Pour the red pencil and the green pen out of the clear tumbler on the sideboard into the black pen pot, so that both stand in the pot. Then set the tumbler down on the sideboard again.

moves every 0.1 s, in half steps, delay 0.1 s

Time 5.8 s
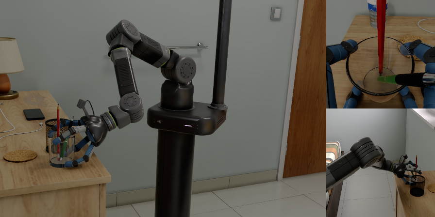C515 R430614548419543460496564577096t500442646i551501646m502554646r446498646e467538649

R501488502501500497500i481498497r522503497
R505476504504500492500m497477497r522504497
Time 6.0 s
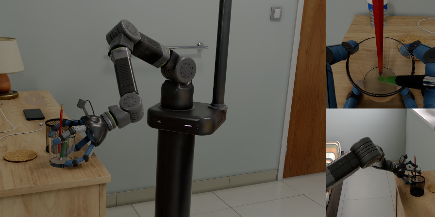C515 R431614548419543460496564577095t500443646i550502646m502554646r447497646e467538649

R509462506509502482500
R516454509513504472500
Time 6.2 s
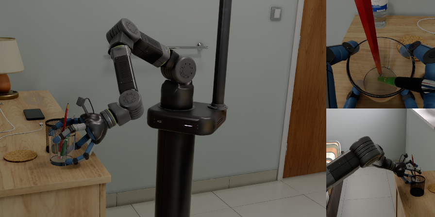C515 R431611549421547462499562578092t500445646i547502646m503553646r448497647e467535651

R523448513512510468500i486496498m495477496r522506496e499470524
R533448521512518471500m494477496r522507496
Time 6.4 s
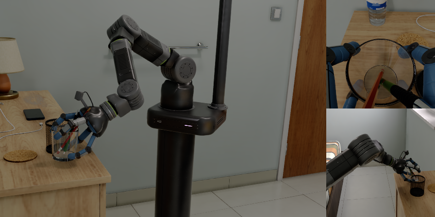C515 R433607550425556466507559581091t500446647i547502646m503553646r448497647e467532653

R548452528508530480500r522508496
R555458533505538489500m493477496
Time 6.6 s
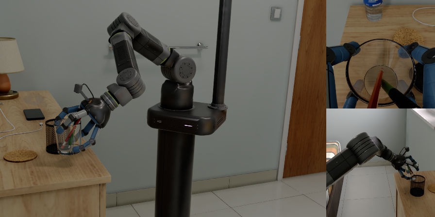C515 R437603553427563473517555582091t500446647i547502646m503553646r448497647e468530654

R563466537502542496500
R564472539500544500500i486495498m492477496r522509496
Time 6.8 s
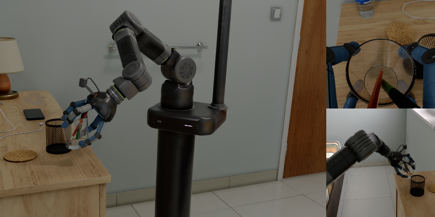C515 R442600556426565483529554579091t500446647i547502646m503553646r448497647e471529652

R564478539500546500500
R563484540501546502500m491477496r522510496
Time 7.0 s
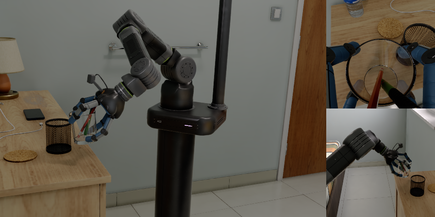C515 R448597560424565493539554575091t500446647i547502646m503553646r448497647e475528649

R559490542500544500500
R552492542501540502500m490478497r522511496
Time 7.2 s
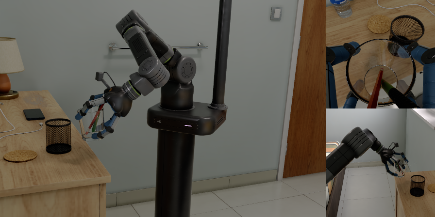C515 R453597564424564503549554569091t500446647i547502646m503553646r448497647e477529646

R533498535500532500500
R512502526500522500500i487495498m490478496r521512496
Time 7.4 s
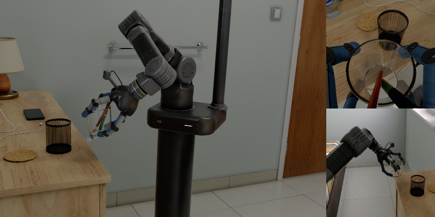C515 R457596568424564512556554563091t500446647i547502646m503553647r448498647e479529644

R500504514500512500500
hold
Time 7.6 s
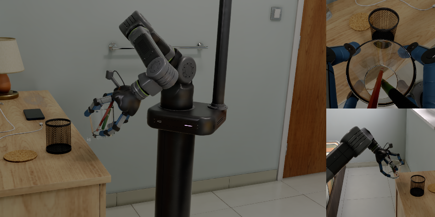C515 R457597569425564515559554560091t500446647i547502646m503554647r448498647e479529644

Rt500506500i487494498m488478496r521512496
hold
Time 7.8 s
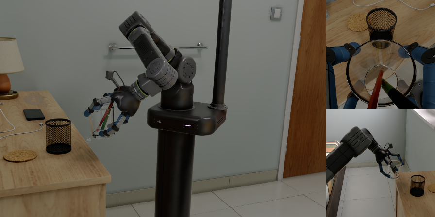C515 R457597570425564516559554560091t500446647i547502646m503554647r448498647e479529644

hold
R499498498499502491500i488494498r521514496
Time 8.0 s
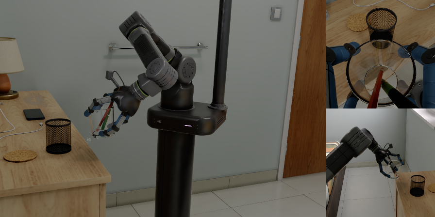C515 R457597570425564516559554560092t500446647i547502646m502554647r447498647e479529644

R497498495496504483500
R491500494494506473500e476510514
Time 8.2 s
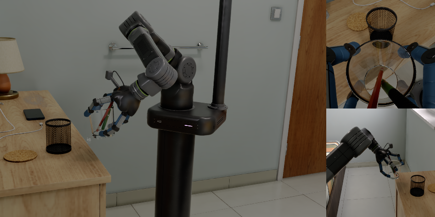C515 R457597569428567516562552559092t500446647i547502646m502554647r447498647e479529644

R487504494492508467500i489494498m487478496
R481508496492508462500
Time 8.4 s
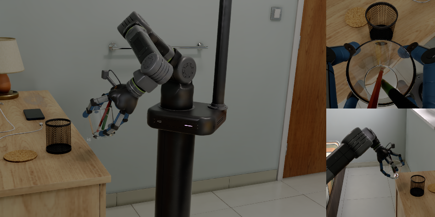C515 R456597569435574516568547556092t500446647i547502646m502554647r447498647e476531645

R481508496489508462500
R482506495487508463500
